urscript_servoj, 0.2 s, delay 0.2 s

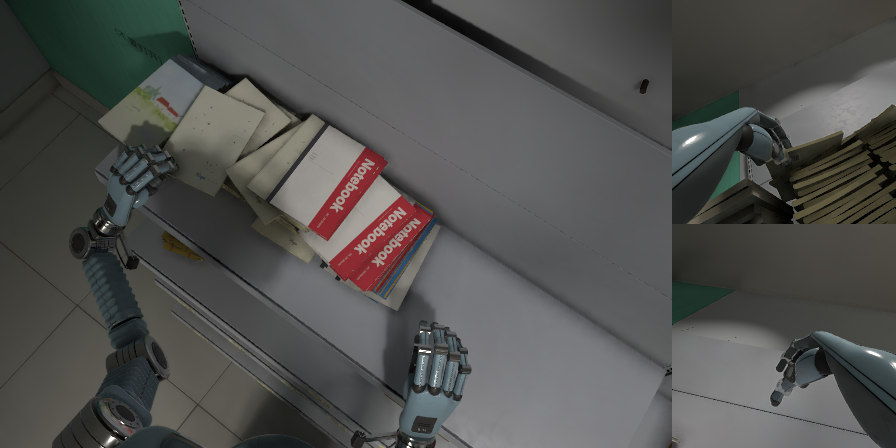R joints -3 20 -15 125 -165 -15 -164, 456 -75 203, 82 56 -15, 20 -3 98, 40, tips 16 61 128, 25 117 128, 6 117 127, -11 118 122, -27 120 106. L joints 16 20 70 69 121 -82 -94, 437 513 118, 95 -24 -18, -17 8 -98, 2, tips 16 -83 125, 25 -101 127, 7 -103 127, -11 -102 122, -27 -100 106. Torso joints 525. Camera 200 -104 1192, 30 25 -92, 63 -78 0
servoj([-0.0566, 0.3475, -0.2657, 2.1876, -2.8798, -0.2562, -2.8650]) # right
rq_move(160) # right
set_thumb([0.016, 0.061, 0.128]) # right
set_index([0.025, 0.117, 0.128]) # right
set_middle([0.006, 0.117, 0.127]) # right
set_ring([-0.011, 0.118, 0.122]) # right
set_little([-0.027, 0.120, 0.106]) # right
servoj([0.2778, 0.3564, 1.2171, 1.2076, 2.1167, -1.4386, -1.6453]) # left
rq_move(249) # left
set_thumb([0.016, -0.083, 0.125]) # left
set_index([0.025, -0.101, 0.127]) # left
set_middle([0.007, -0.103, 0.127]) # left
set_ring([-0.011, -0.102, 0.122]) # left
set_little([-0.027, -0.100, 0.106]) # left
set_torso([0.525])

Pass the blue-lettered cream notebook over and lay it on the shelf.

set_thumb([0.016, 0.060, 0.128]) # right
set_middle([0.006, 0.117, 0.128]) # right
servoj([0.3036, 0.3771, 1.2561, 1.2724, 2.1676, -1.3990, -1.5510]) # left
rq_move(255) # left
set_thumb([0.017, -0.096, 0.119]) # left
set_index([0.023, -0.092, 0.124]) # left
set_middle([0.007, -0.098, 0.126]) # left
set_ring([-0.011, -0.100, 0.122]) # left
